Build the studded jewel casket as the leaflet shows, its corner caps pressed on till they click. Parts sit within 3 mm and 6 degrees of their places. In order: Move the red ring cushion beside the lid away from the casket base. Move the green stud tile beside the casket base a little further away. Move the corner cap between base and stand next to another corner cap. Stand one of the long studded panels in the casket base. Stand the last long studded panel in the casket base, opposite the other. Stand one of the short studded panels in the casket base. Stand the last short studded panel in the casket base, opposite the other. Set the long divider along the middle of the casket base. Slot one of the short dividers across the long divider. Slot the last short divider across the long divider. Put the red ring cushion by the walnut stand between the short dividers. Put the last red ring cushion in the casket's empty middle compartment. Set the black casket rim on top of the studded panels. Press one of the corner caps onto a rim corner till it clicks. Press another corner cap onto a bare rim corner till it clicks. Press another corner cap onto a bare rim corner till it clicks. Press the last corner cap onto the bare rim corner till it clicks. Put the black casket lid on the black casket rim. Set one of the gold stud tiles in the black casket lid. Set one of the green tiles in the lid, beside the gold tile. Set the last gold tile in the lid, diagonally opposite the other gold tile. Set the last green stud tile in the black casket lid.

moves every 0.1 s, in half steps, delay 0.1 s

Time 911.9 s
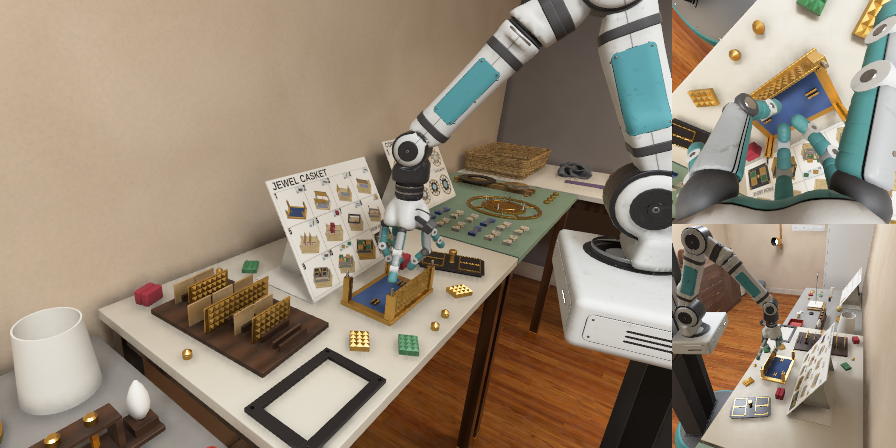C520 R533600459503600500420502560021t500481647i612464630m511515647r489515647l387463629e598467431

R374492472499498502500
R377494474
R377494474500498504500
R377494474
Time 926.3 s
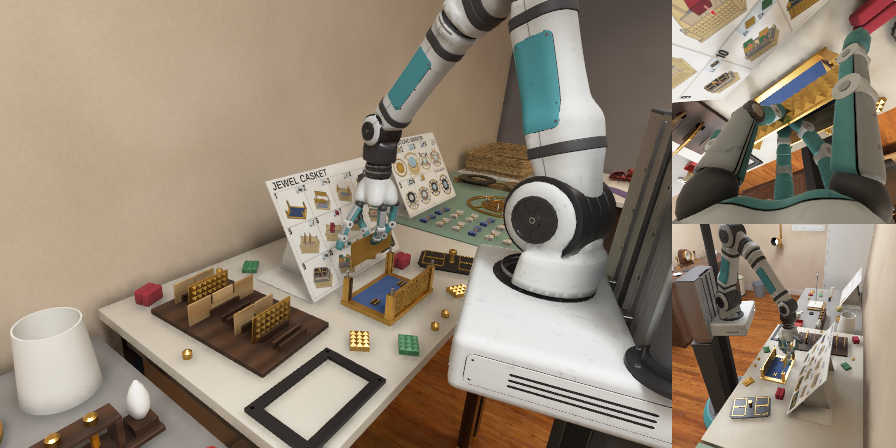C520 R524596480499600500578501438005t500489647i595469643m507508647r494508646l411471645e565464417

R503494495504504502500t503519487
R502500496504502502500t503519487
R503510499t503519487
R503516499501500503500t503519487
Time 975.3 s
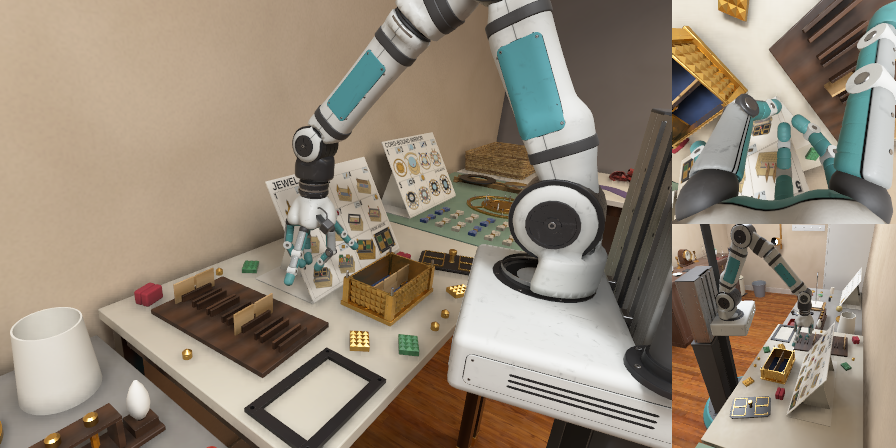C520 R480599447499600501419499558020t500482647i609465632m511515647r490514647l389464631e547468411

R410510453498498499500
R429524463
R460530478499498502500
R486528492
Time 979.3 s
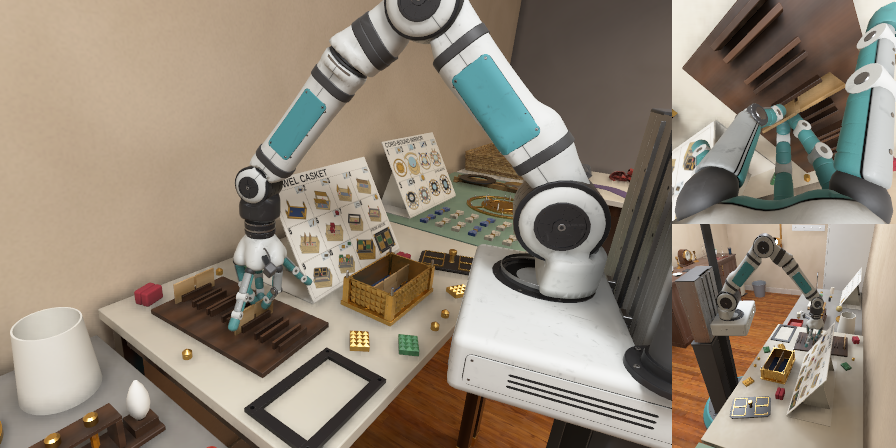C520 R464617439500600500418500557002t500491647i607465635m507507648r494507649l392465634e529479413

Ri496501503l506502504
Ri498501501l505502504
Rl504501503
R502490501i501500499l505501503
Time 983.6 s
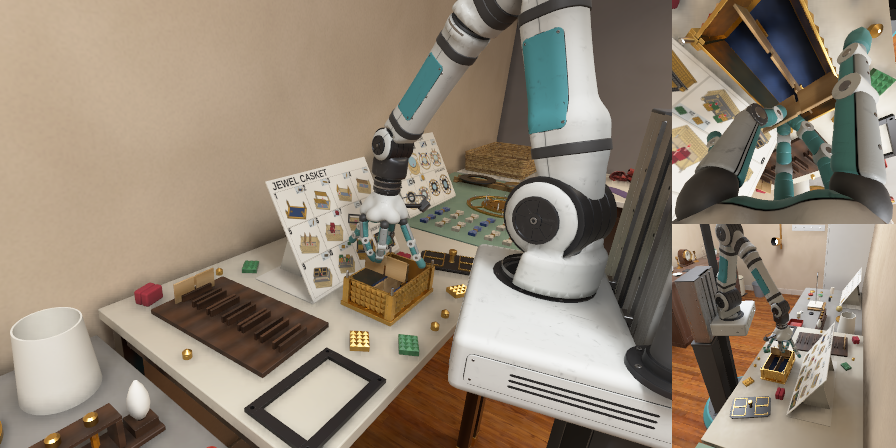C520 R526602468496600499439497421002t500492647i595469643m507508647r495507649l405469643e567463413

hold
hold
hold
R500510500
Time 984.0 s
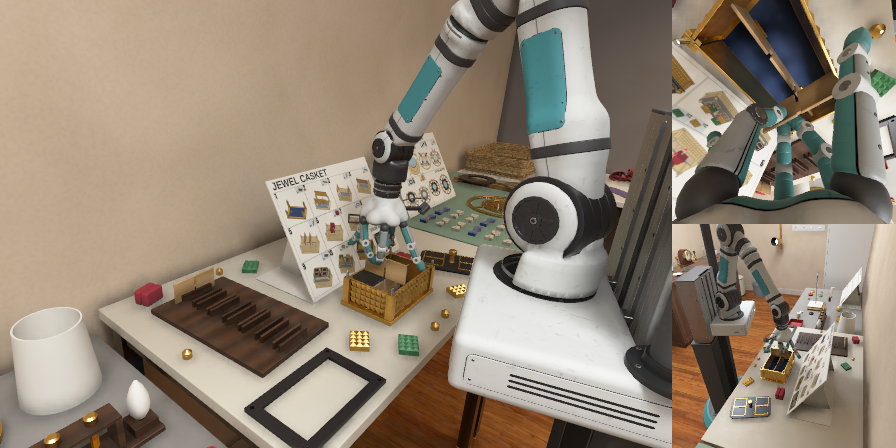C520 R526603468496600499439497421002t500492647i595469643m507508647r495507649l405469643e567463414

R500524500
R502534501
R502536501
R503528499
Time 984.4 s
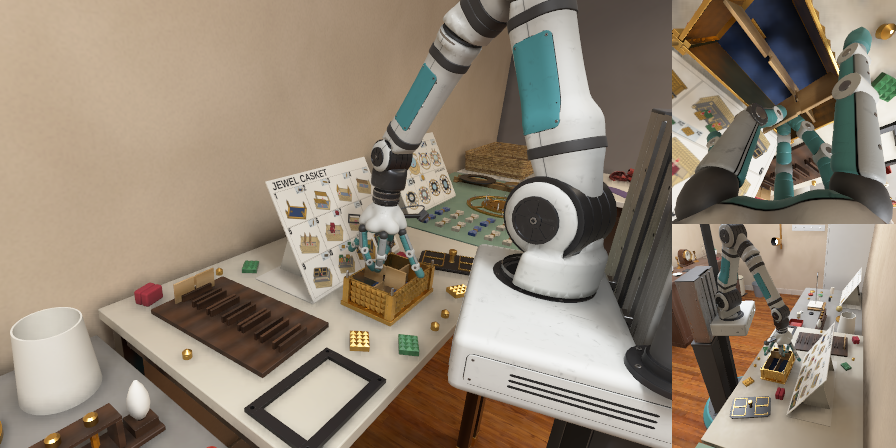C520 R526609468496600499439497421002t500492647i595469643m507508647r495507649l405469643e563465418

R501518498
hold
hold
hold
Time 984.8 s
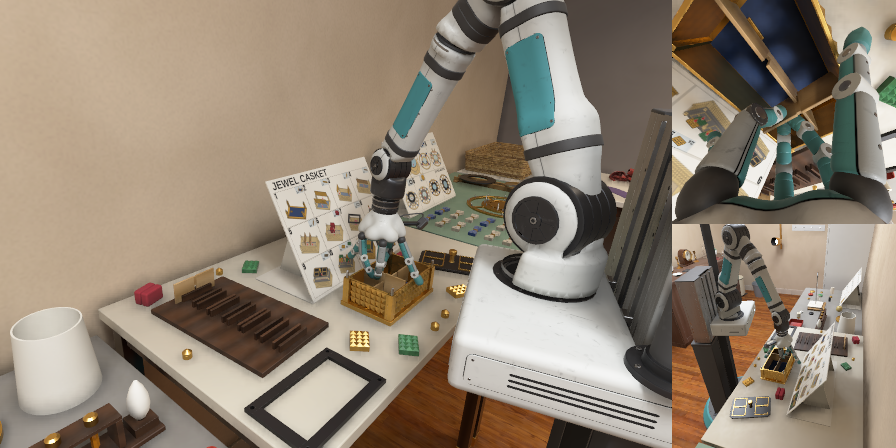C520 R526612468496600499439497421002t500492647i595469643m507508647r495507649l405469643e562466420

R503510499
R502520501
R502522501
R502518501
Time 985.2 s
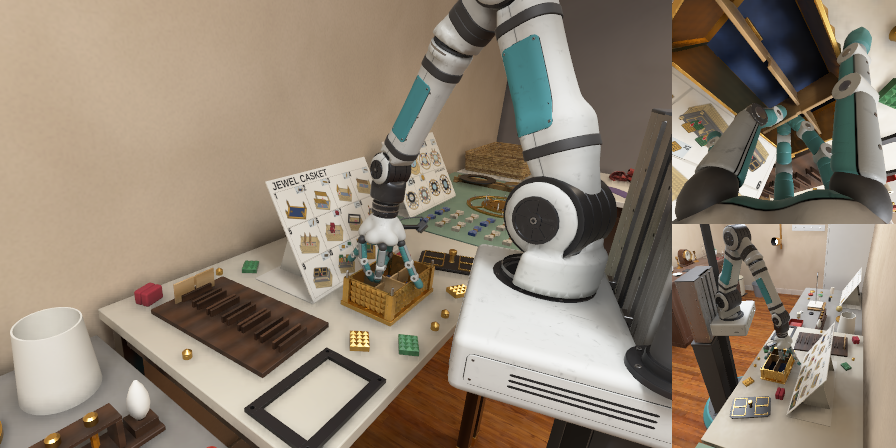C520 R526615468496600499439497421002t500492647i596469643m507508647r495507649l405469643e560467423

R501510498
R500504500
hold
hold
Rt500505497i503498498m496496497r505494496l496499498
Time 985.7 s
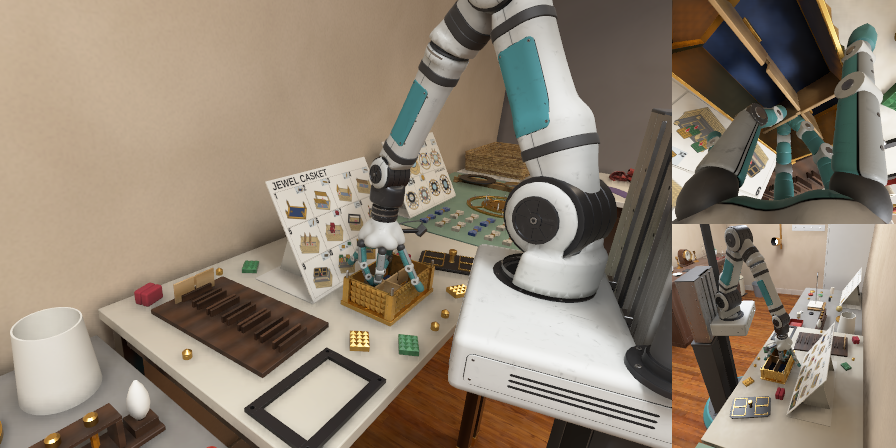C520 R526617468496600499438497421002t500492647i598469641m507508647r494507649l405469643e559468424

Rt500502499i501500500m499499499r502498499l499500499
Rt500499500m500501500r500500499l501500500
Rr499501499
Rt500499500i499500501m500501500l503501502
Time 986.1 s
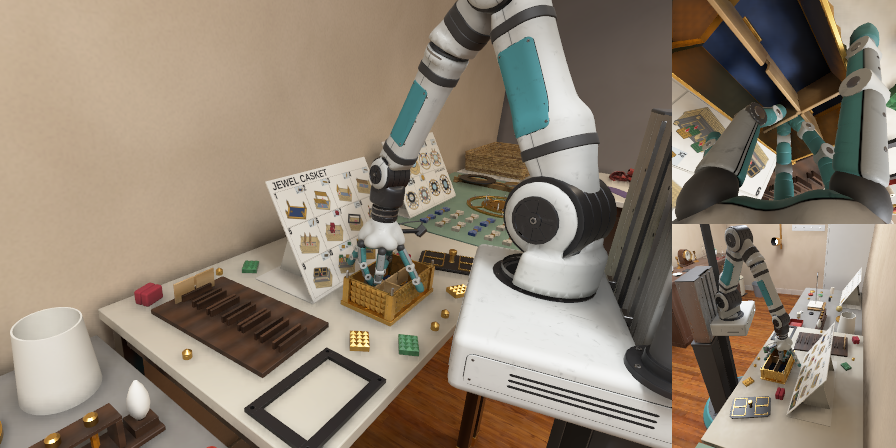C520 R526617468496600499439497421005t500490647i598469641m508509648r493508649l405469643e559468424

Rm501501500r499501500l501500501
Rt500497499i502499499m502502499r498503499l499500500
Rt500495499m502504499r497504499l491497494
Rt500496500i508497494r498503499l488496491
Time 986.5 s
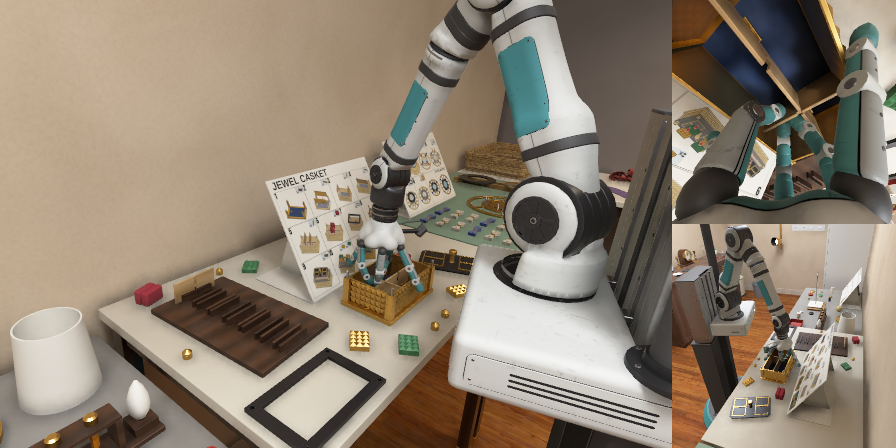C520 R526617468496600499439497421010t500487646i599468640m508510646r492510647l403469642e560468424

Rr499502499l491497494
Ri506497495r501500499l489496491
Ri505498496r501500500
Ri504498496
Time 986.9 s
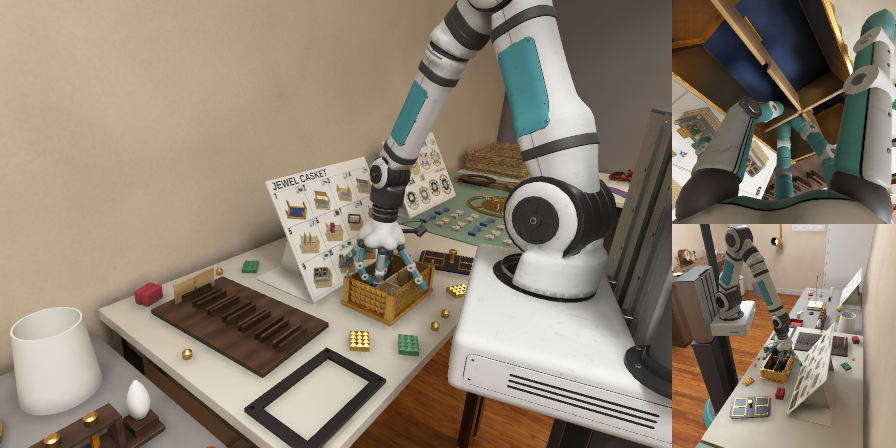C520 R526617468496600499439497421014t500485647i607465634m509512646r491512647l391464632e560468424

Ri504499496l496499496
Rt500501500i505498495
R503498499
R503486499m501502501
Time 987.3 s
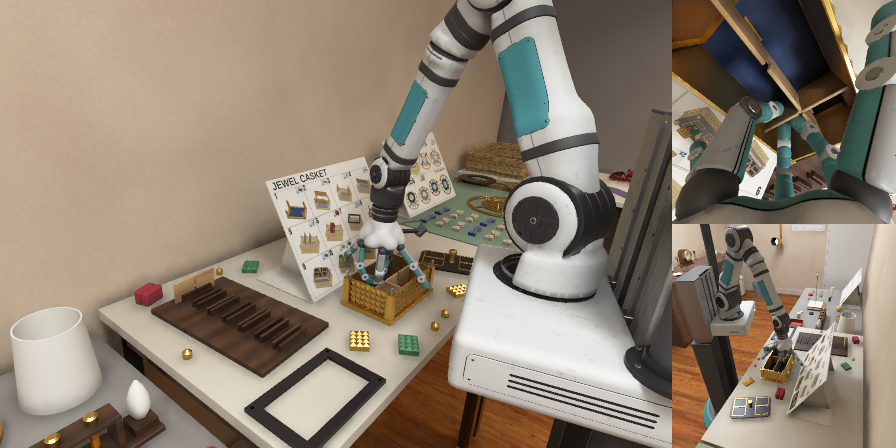C520 R526617468496600499439497421014t500486647i612463630m509512646r491512647l388464630e560468424

R499468497i501500499
R492440493500504500500m500500501
R481422485500512500500t500498500m500499500r499501500
R449438465500528500500t500496500m501501500r498503500
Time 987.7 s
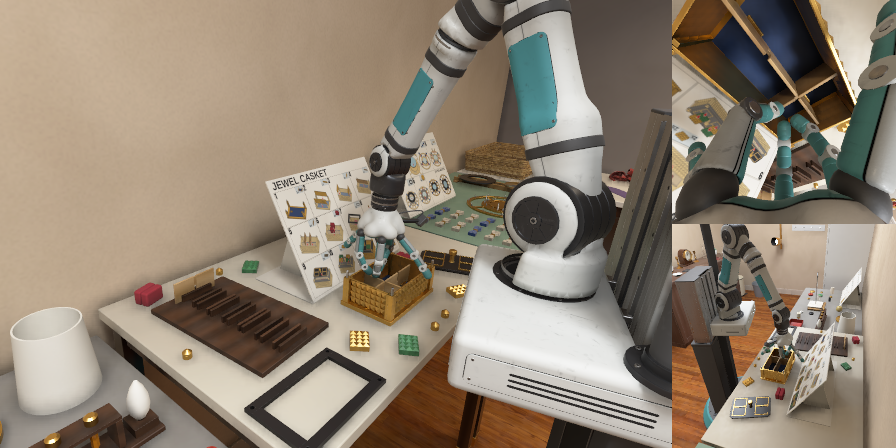C520 R523604466496600500433497425015t500485647i613463629m510513647r491512647l388463629e565464415

R414468444500542500500
R397488434498550499500
R393494432498552499500
R395496433498554499500
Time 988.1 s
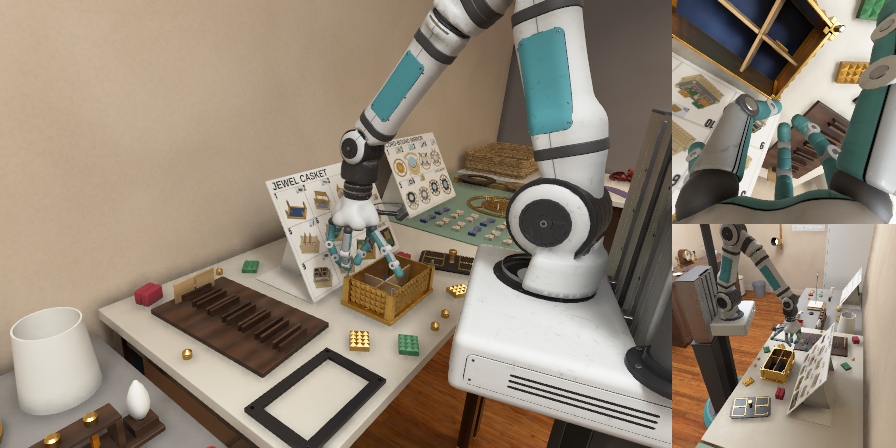C520 R504601454497600501413498450020t500482647i613463629m511515647r490515647l388464629e560463409

R395496433500554500500
R394496435499554502500
R391496440497554501500
R386496458497554501500
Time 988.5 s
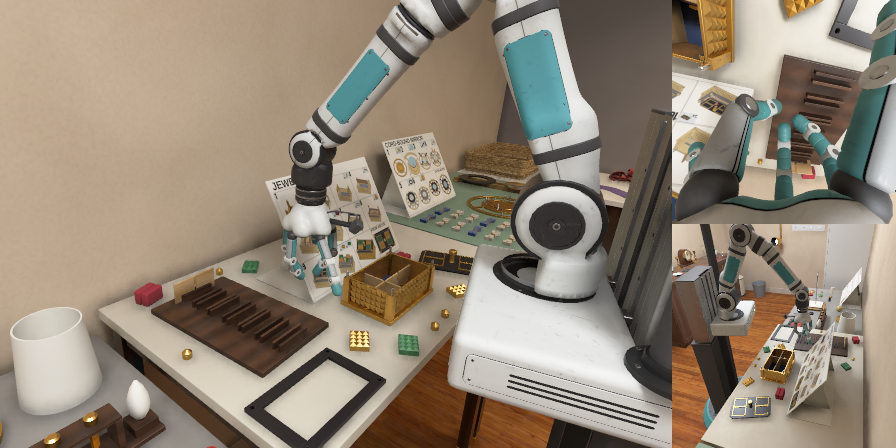C520 R481600440498600502401499488020t500482647i613463629m511515647r489515647l388464629e549467408

R380496478497554501500
R380498507497550501500
R384500532497546501500
R394500556499540502500
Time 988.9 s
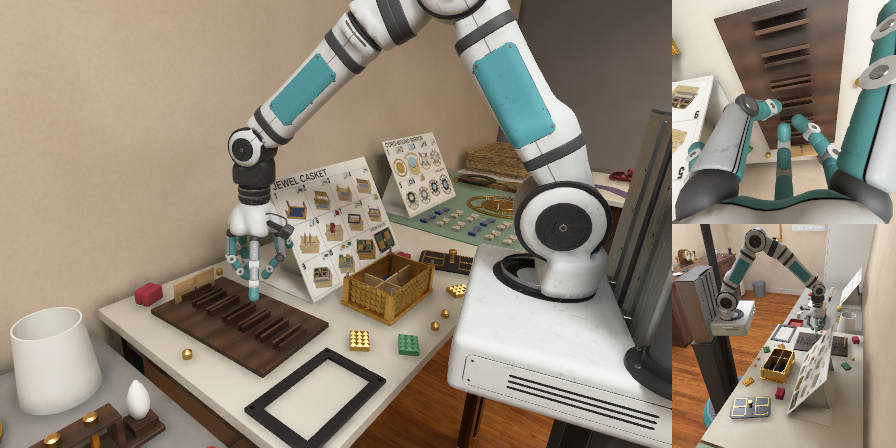C520 R456600440500600501403500525020t500482647i613463629m511515647r489515647l388464629e533476411

R403498572499534502500
R408498584499532502500
R412502586499530502500
R423510579499526502500
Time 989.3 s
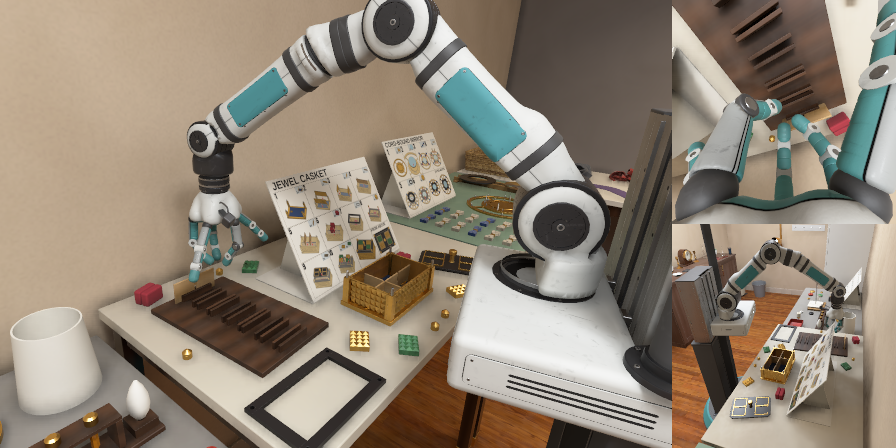C520 R435600456501600500412500548020t500482647i613463629m511515647r489515647l388464629e518491420

R437518566499520502500
R462526541501512503500
R484528516
R498516504
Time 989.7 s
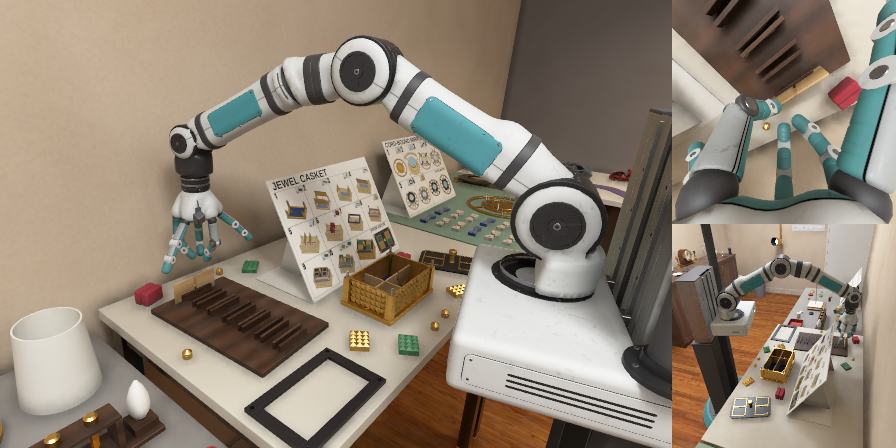C520 R425605466500600500418500557020t500482647i613463629m511515647r489515647l388464629e511504425

hold
hold
hold
hold
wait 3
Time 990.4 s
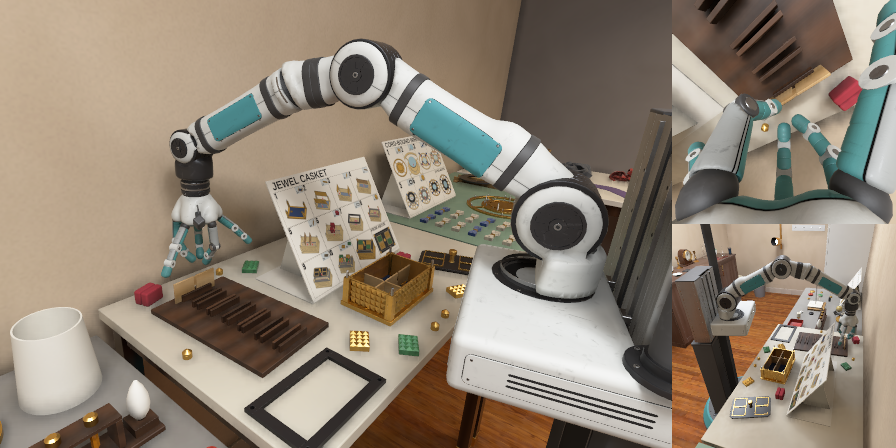C520 R425606466500600500418500557020t500482647i613463629m511515647r489515647l388464629e511504425

hold
hold
R503496499
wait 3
R504508502
R504520502
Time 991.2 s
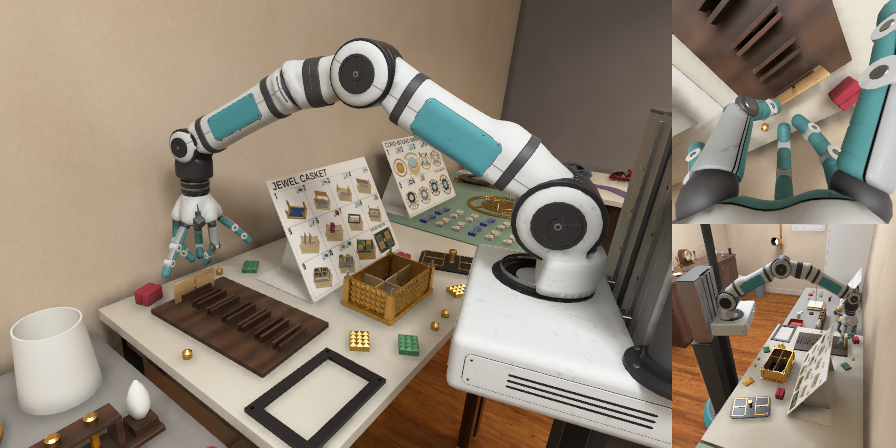C520 R425606466500600500418500557020t500482647i613463629m511515647r489515647l388464629e511504425

R504538502
R503548499
R503542499
R502526501500502500500
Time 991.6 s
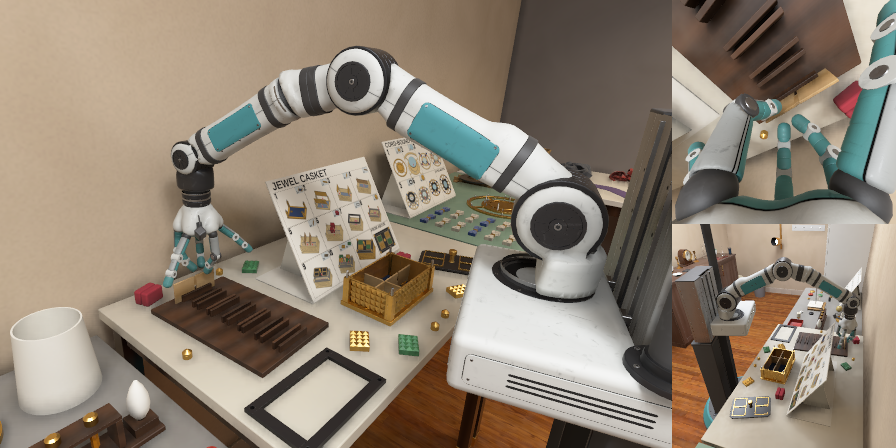C520 R425614466500600500418500557020t500482647i613463629m511515647r489515647l388464629e509508426

hold
R502502501
hold
R503498499
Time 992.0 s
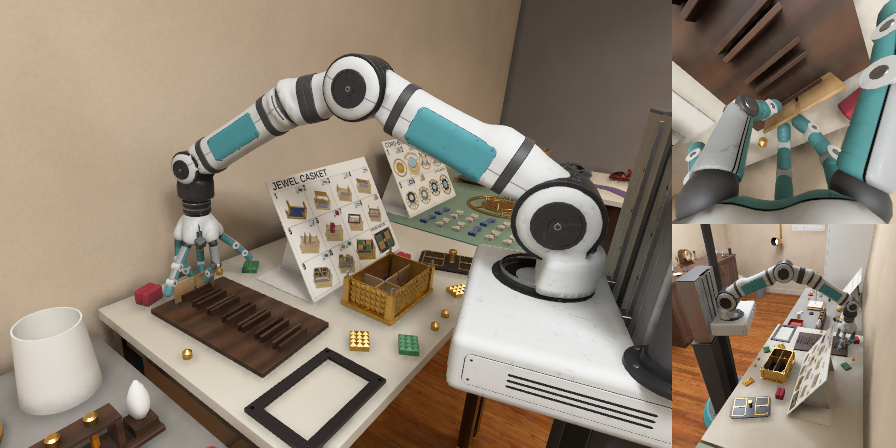C520 R425617466500600500418500557020t500482647i613463629m511515647r489515647l388464629e509509427

Rt500502500m498498500r501498500
Rt500506500m496495500r503495500
hold
Rt500506499m496494499r504495499
Rt500506499m496494499r504495499
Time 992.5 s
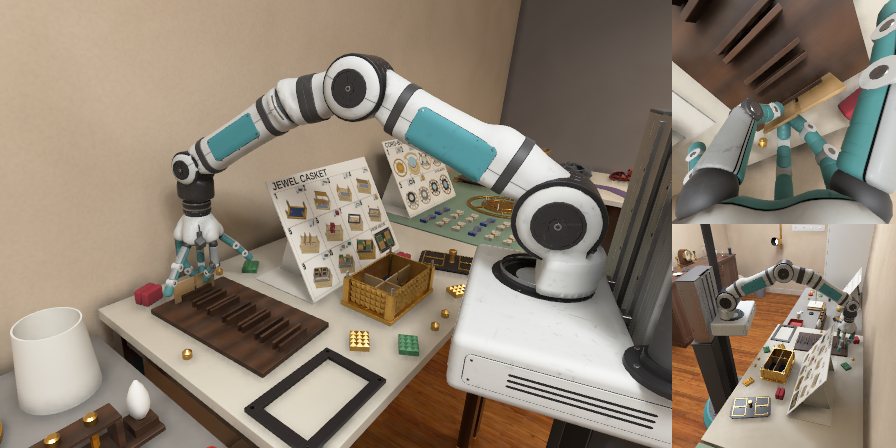C520 R425617466500600500418500557007t500489646i613463629m507509647r493510647l388464629e509509427

Rt500505500m496495500r504495500
Rt500501501m495495502r504495501
Rt500501499m497497498r502498499
Rt500505496i497501503m495495494r504496495l503501503
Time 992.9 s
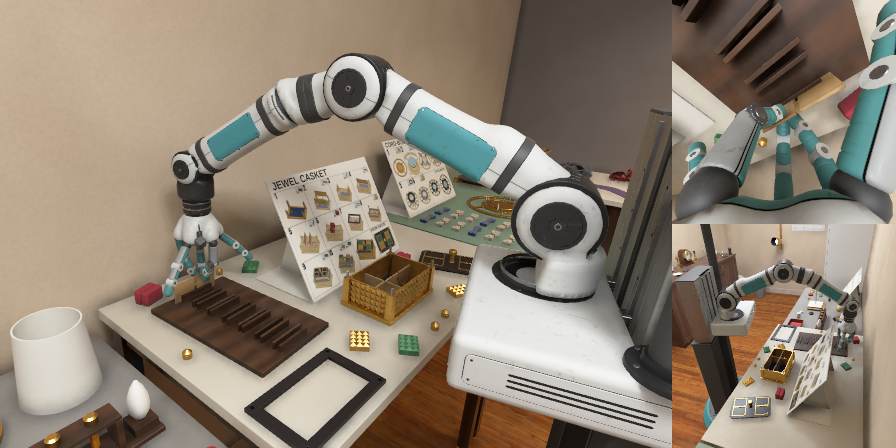C520 R425617466500600500418500557004t500490648i613463629m506507651r493507649l388464629e509509427

Rt500508495i494502505m495494492r505495494l506502505
Rt500507496i494502505l506502505
Rt500507497i494502505m494493495r505494496l506502505
Ri494502505l506502505
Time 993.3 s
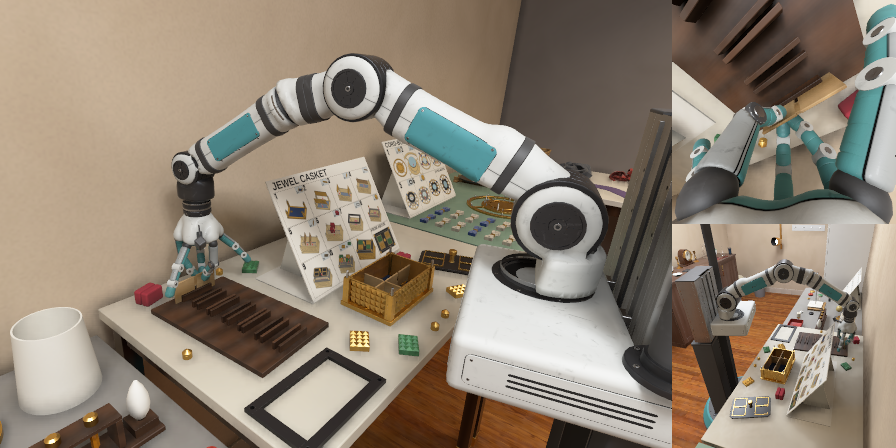C520 R425617466500600500418500557003t500491646i606466635m506507648r493507647l395466635e509509427

Ri494502504l506502504
Ri494502504l506502504
R502496501i494502504l506502504
R502482501i493502504l507502504
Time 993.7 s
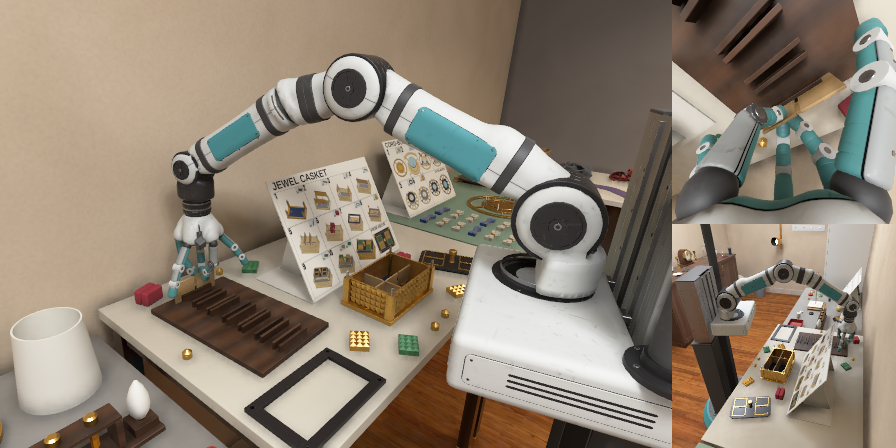C520 R425617466500600500418500557003t500492647i599468639m506507648r493507647l401468640e509509427

R504464500i493502504l507502504
R508434498i493502504l506502503
R518410492i495502503l505502503
R546406478500504500500i496501502
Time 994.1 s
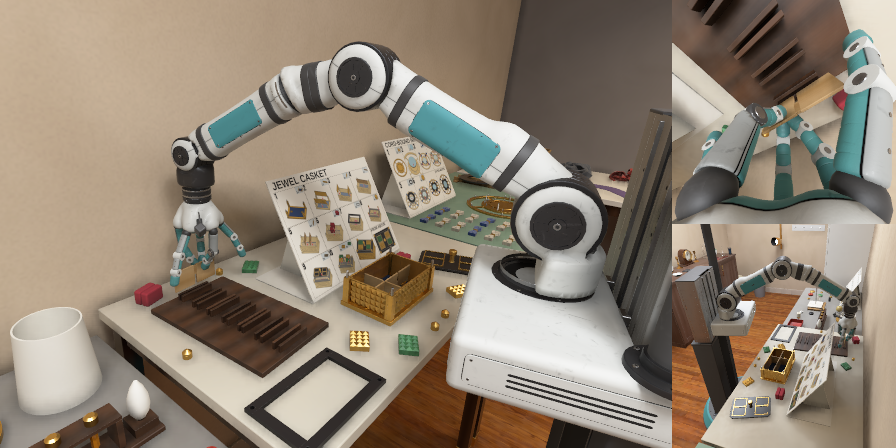C520 R427604465500600500418500557003t500492647i591470644m506507648r493507647l409470644e513501425

R577418463498506499500
R599436452498506499500
R609454450500506500500l501500500
R617468457500498500500
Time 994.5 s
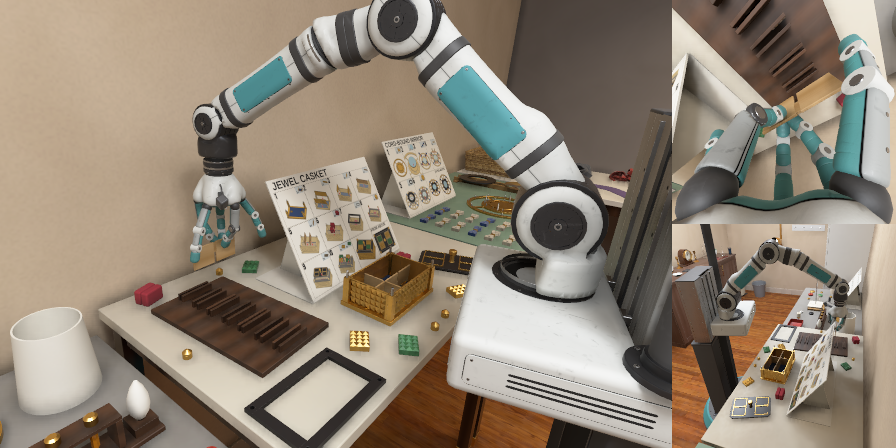C520 R446590456499600500421499561003t500492647i589471645m506507648r493507647l411471645e529481417

R624474470499486497500
R628484490499470497500
R628492511499456497500
R625502530499442497500
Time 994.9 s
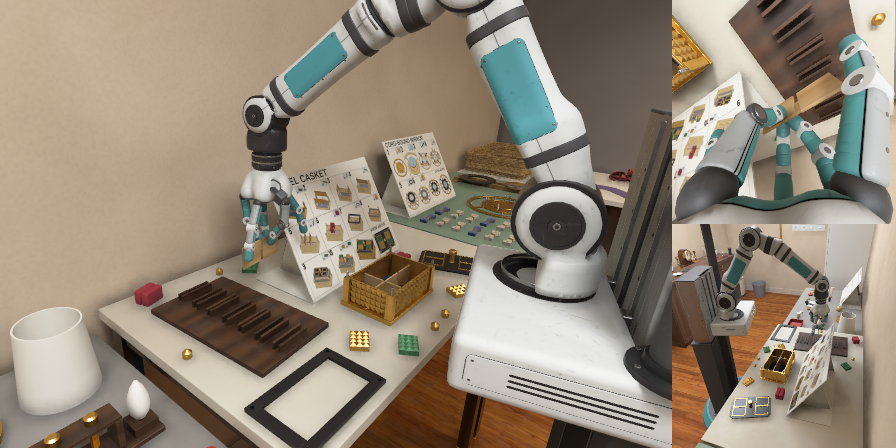C520 R472587453499600501410499544003t500492647i589471645m506507648r493507647l411471645e547468411

R623510542498434499500
R621516550498428499500
R620516552501426498500
R618516551501426498500
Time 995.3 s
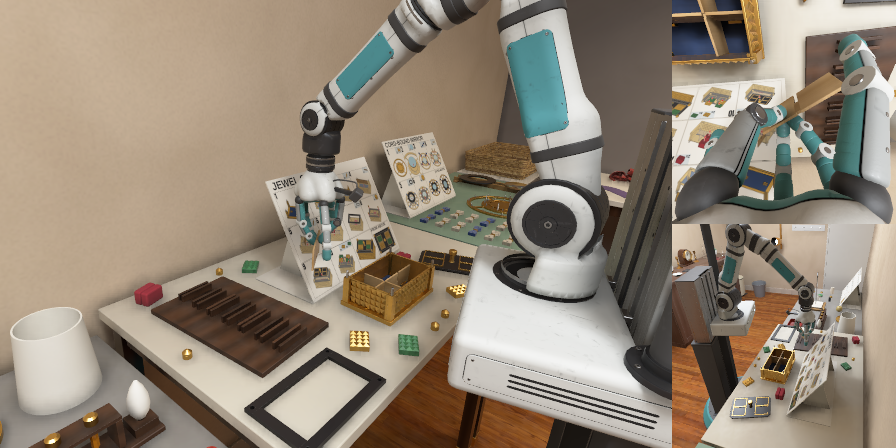C520 R497590463499600500400499494003t500492647i589471645m506507648r493507647l411471645e559464411

R618516551501426498500
R617516553501426498500
R614514551501428498500
R607520547501434498500
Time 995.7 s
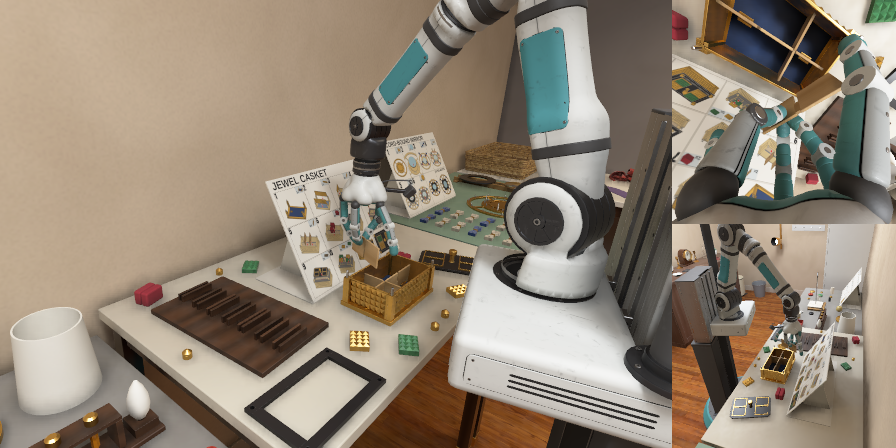C520 R522593474499600499418499443003t500492647i589471645m506507648r493507647l411471645e567463412

R593524542503442499500
R563530527503462499500
R529532514501482498500
R507522504
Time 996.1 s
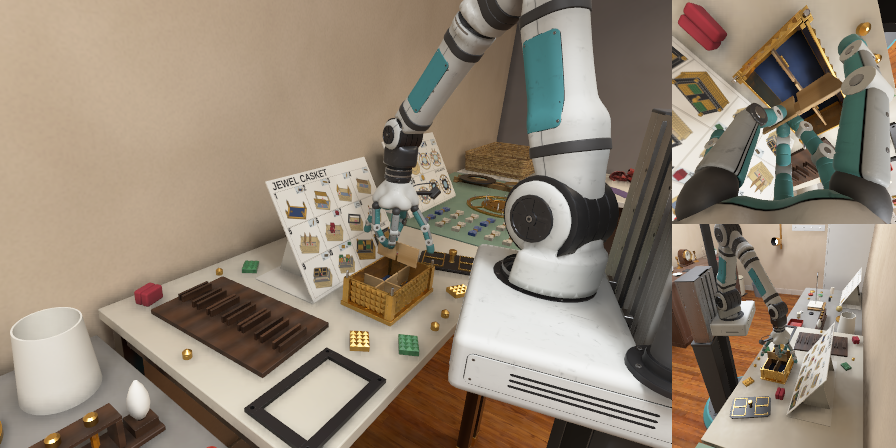C520 R536599480499600499438499422003t500492647i589471645m506507648r493507647l411471645e568464417

hold
hold
hold
hold
hold
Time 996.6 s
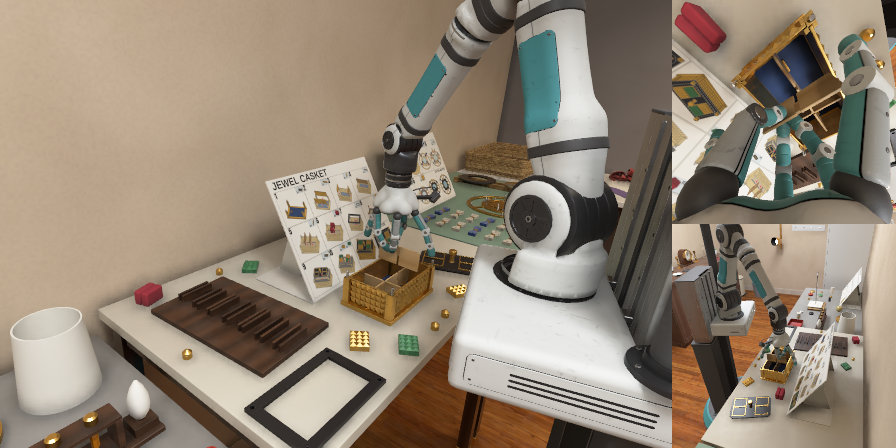C520 R535600480500600500438500422003t500492647i589471645m506507648r493507647l411471645e568464418

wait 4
R500500500
hold
hold
hold
R501498498499500497500
R502500496
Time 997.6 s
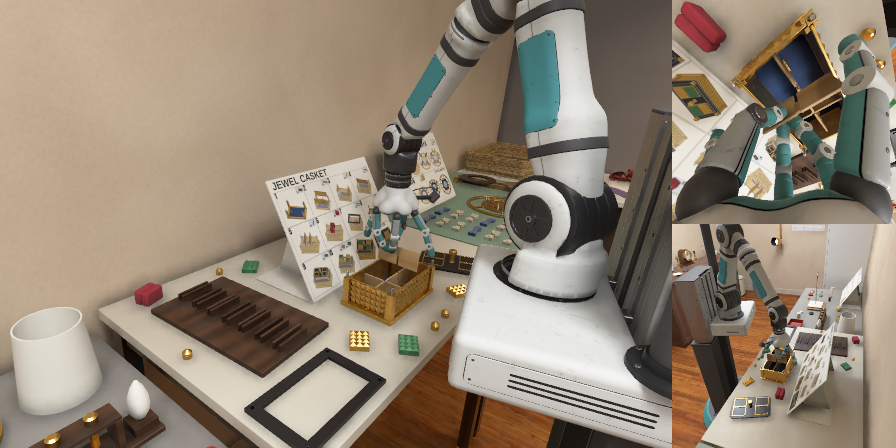C520 R535600480500600500438500422003t500492647i589471645m506507648r493507647l411471645e568464418

R501504498501500498500
R501508498502500496500
R501512498
R501512498
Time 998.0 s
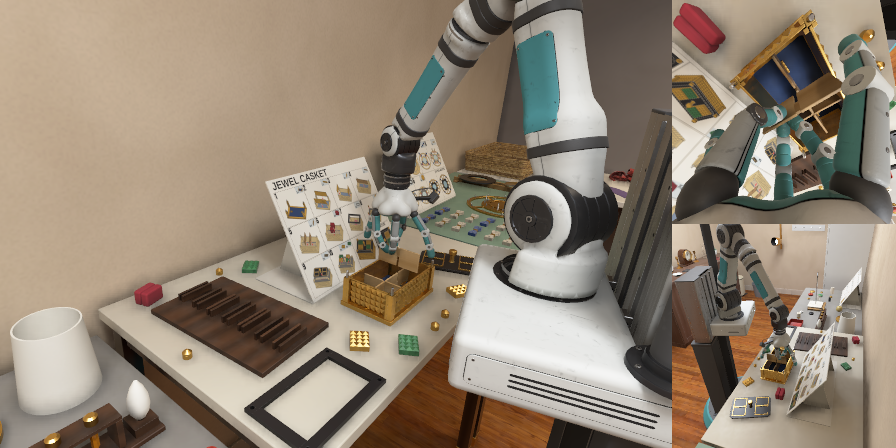C520 R535602480503600500438502422003t500492647i589471645m506507648r493507647l411471645e567465419

R503508499
hold
hold
hold
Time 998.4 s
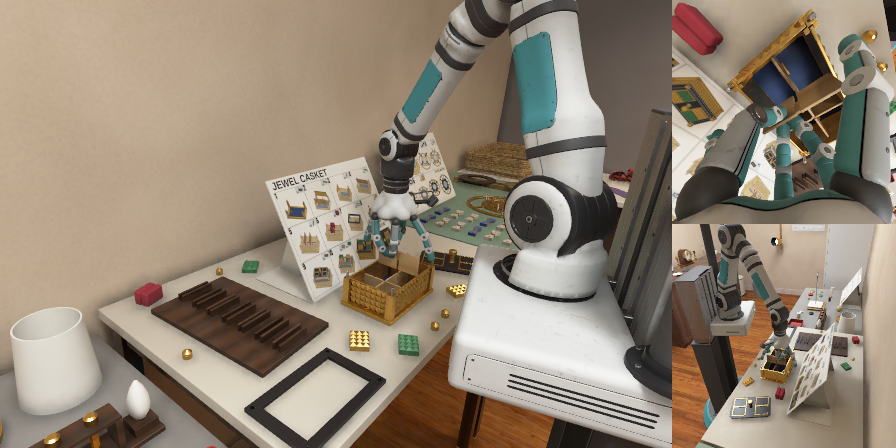C520 R535603480503600500438502422003t500492647i589471645m506507648r493507647l411471645e566465420

R500510500
R500522500
R500534500
R503536499
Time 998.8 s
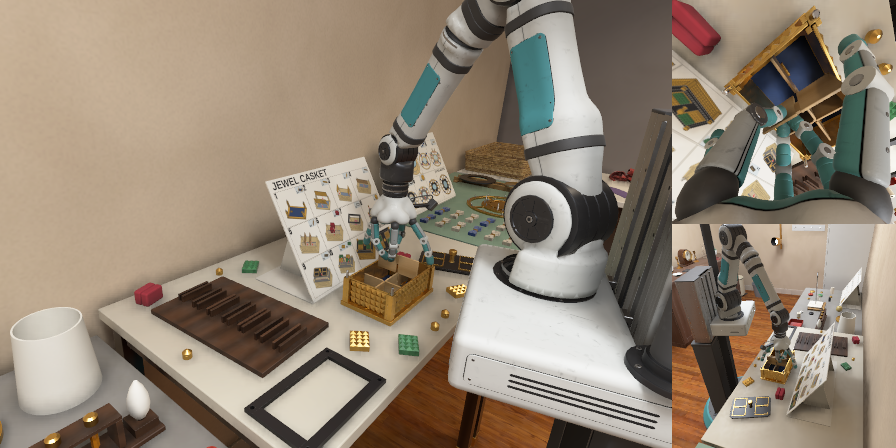C520 R535608480503600500438502422003t500492647i589471645m506507648r493507647l411471645e564466423

R503528499
R501516498
R501506498
R501502498
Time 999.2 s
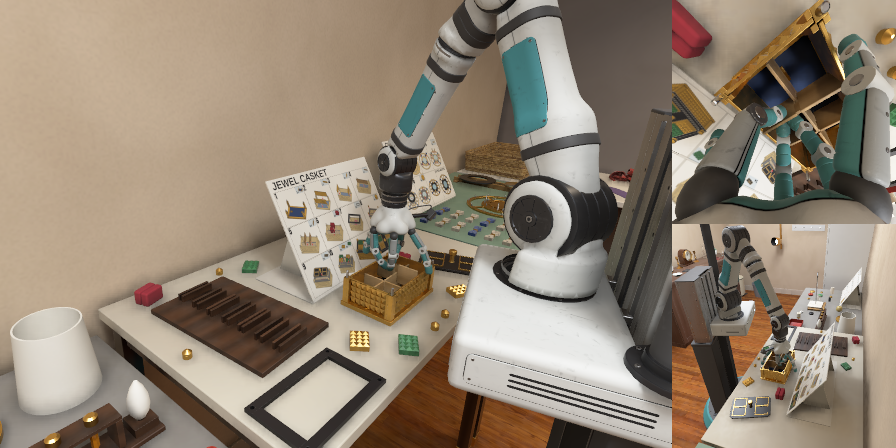C520 R535612480503600500438502422003t500492647i589471645m506507648r493507647l411471645e563468426

hold
hold
R502510501
R503520499
R503522499
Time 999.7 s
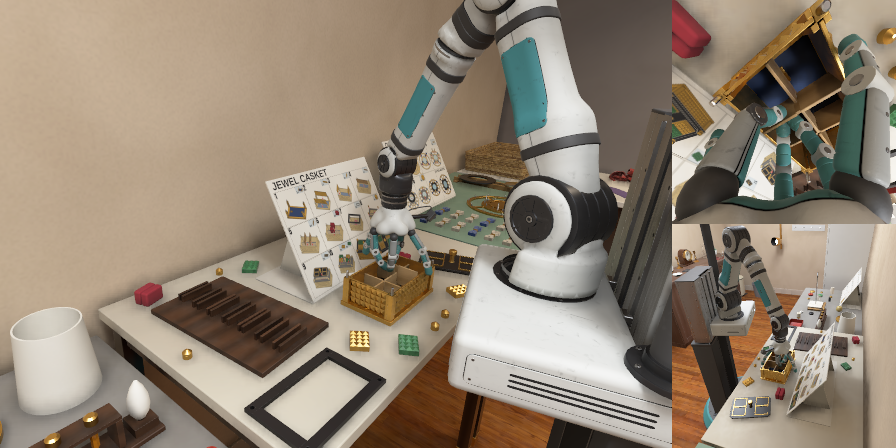C520 R535614480503600500438502422003t500492647i589471645m506507648r493507647l411471645e562469428

R501516498
R500510500
hold
Ri498501501r505495496l499500499
